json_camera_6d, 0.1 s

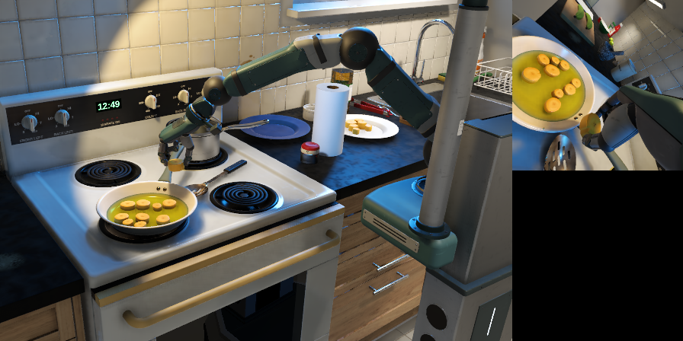R -217 -24 1461, -5 80 60, -99 2 -11, 23, tips 15 21 125, 15 72 126, 7 45 64. Base. Camera 725, 4 -91 -42
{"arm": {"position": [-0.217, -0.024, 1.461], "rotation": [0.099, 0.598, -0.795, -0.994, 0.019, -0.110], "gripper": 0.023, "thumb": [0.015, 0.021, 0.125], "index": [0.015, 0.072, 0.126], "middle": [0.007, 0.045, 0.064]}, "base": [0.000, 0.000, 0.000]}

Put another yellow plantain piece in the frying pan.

{"arm": {"position": [-0.235, -0.006, 1.446], "rotation": [0.123, 0.595, -0.794, -0.991, 0.025, -0.135], "gripper": 0.008, "thumb": [0.015, 0.028, 0.124], "index": [0.016, 0.064, 0.125], "middle": [0.007, 0.045, 0.064]}, "base": [0.000, 0.000, 0.000]}
